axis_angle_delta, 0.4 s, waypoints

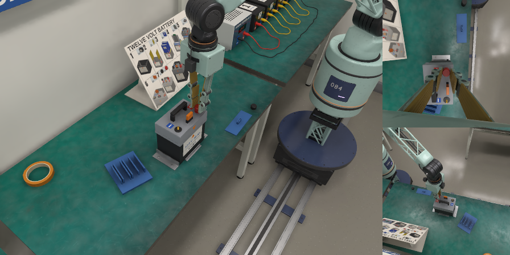R 880 -365 200, 0 0 -100, 16 99 0, 27. Base. Camera 1580 75 932, -58 -38 -72, -58 81 3

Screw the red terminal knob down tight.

position: 0.0 0.0 0.1; rotation: 0.00 0.00 1.00 12.2; gripper: 3.7
base: 0.0 0.0 0.0
